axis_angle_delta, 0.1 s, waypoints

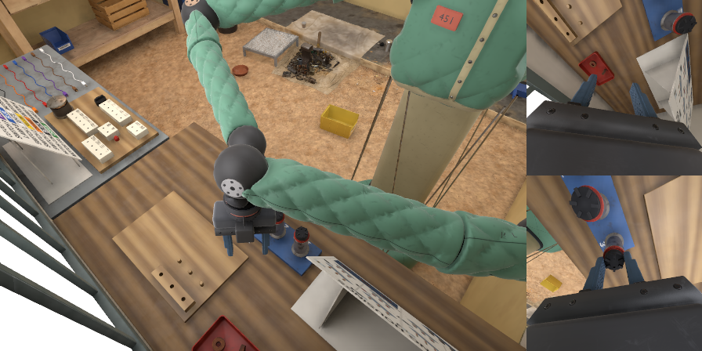R 674 -262 144, 0 1 -100, 97 -26 0, 34. L 847 -123 281, 16 9 -98, -66 75 -4, 60. Base. Camera 1029 100 888, -45 -41 -79, -62 78 -5

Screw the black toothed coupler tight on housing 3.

right position: 0.0 0.0 0.0; rotation: 0.03 0.04 -1.00 1.4; gripper: 4.8
left position: 0.0 0.0 0.0; rotation: -0.69 -0.05 -0.73 0.5
base: 0.0 0.0 0.0
